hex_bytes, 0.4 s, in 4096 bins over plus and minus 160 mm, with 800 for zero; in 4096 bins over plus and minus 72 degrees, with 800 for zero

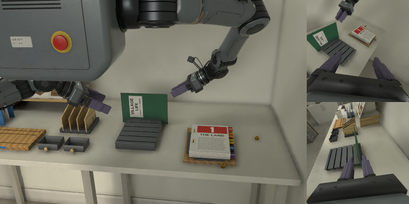R 74 509 1242, -84 53 14, 17 1 98, 26. L -189 435 981, 78 56 26, 32 0 -95, 94. Base. Camera 673, -2 41 91, 100 4 0

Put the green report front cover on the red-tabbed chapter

7F280D9C08067F77F1B88800800800800800800000800800800
